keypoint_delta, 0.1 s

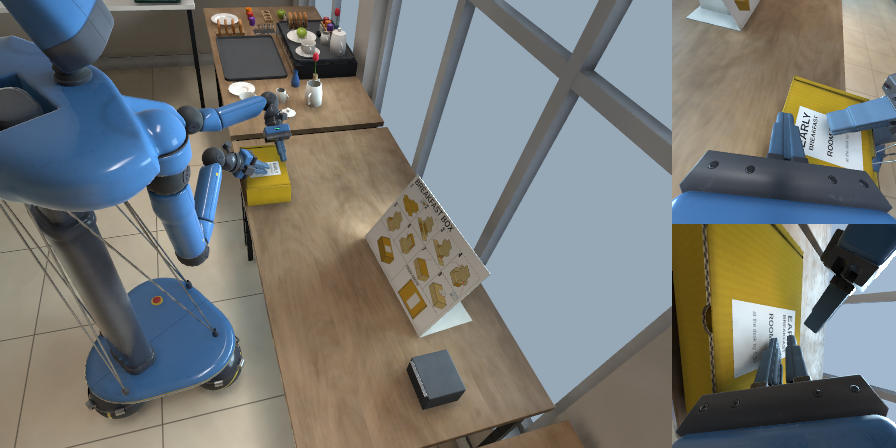R -165 1089 1275, 69 54 49, 43 -84 31, 11. L -99 1077 1328, 31 60 -73, -92 0 -39, 0. Base. Camera 1971, 7 73 68, 100 -9 0

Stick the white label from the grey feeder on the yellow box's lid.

R519505506497508497502501500 L502502501495500498503500502 B500500500
